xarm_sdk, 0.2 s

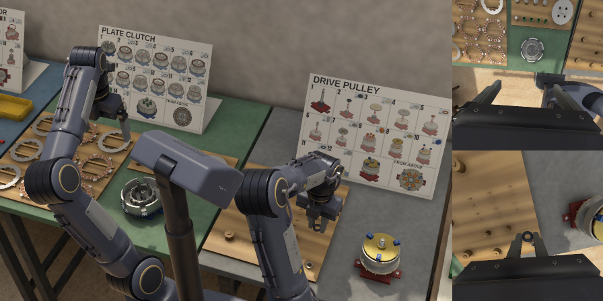R 401 -155 102, 0 1 -100, -18 -98 -1, 23. L 323 392 356, 0 0 -100, 0 -100 0, 110. Base. Camera -654 -397 1432, 65 30 -70, 37 -93 -6
right.set_servo_cartesian([401.2, -154.9, 102.1, -179.5, 0.0, -10.6])
right.set_gripper_position(181)
left.set_servo_cartesian([322.7, 391.7, 356.3, 179.9, 0.1, 0.0])
left.set_gripper_position(850)
base.move(0.0, 0.0, 0.0)

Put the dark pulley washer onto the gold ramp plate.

right.set_servo_cartesian([398.0, -204.4, 121.8, -179.8, 0.1, -10.7])
right.set_gripper_position(3)
left.set_servo_cartesian([322.7, 391.3, 356.5, 180.0, 0.1, 0.0])
base.move(0.0, 0.1, 0.0)
